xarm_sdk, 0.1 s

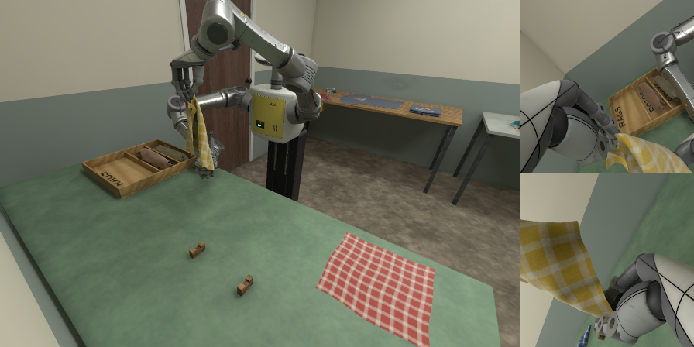R 664 130 980, 28 95 14, 95 -24 -21, 6, tips 17 39 135, 25 61 136, 6 61 136, -12 64 131. L 724 122 1255, 2 -17 -99, -10 98 -17, 0, tips 19 -51 131, 26 -61 137, 6 -49 132, -12 -51 132. Base. Camera 1189 745 1410, -70 -51 -50, -61 80 3
right.set_servo_cartesian([664.5, 130.2, 979.6, -57.1, -75.5, -48.2])
right.set_gripper_position(46)
right.move_thumb(16.6, 39.2, 134.6)
right.move_index(24.8, 60.5, 136.0)
right.move_middle(6.4, 61.3, 135.8)
right.move_ring(-11.5, 63.9, 131.2)
left.set_servo_cartesian([723.6, 122.0, 1254.7, -170.4, -0.1, -174.0])
left.set_gripper_position(0)
left.move_thumb(18.8, -50.6, 131.3)
left.move_index(26.4, -61.4, 136.7)
left.move_middle(6.2, -49.5, 131.6)
left.move_ring(-11.7, -51.2, 131.6)
base.move(0.0, 0.0, 0.0)

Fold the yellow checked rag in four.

right.set_servo_cartesian([664.5, 130.2, 979.6, -56.8, -75.4, -48.5])
right.set_gripper_position(0)
right.move_thumb(17.6, 44.1, 134.6)
right.move_index(24.8, 53.5, 136.0)
right.move_middle(6.4, 55.3, 135.8)
right.move_ring(-11.5, 58.9, 131.2)
left.set_servo_cartesian([723.5, 122.0, 1254.7, -170.5, -0.1, -174.0])
left.move_thumb(20.5, -71.1, 120.5)
left.move_index(21.1, -39.7, 127.6)
left.move_middle(6.0, -47.6, 130.7)
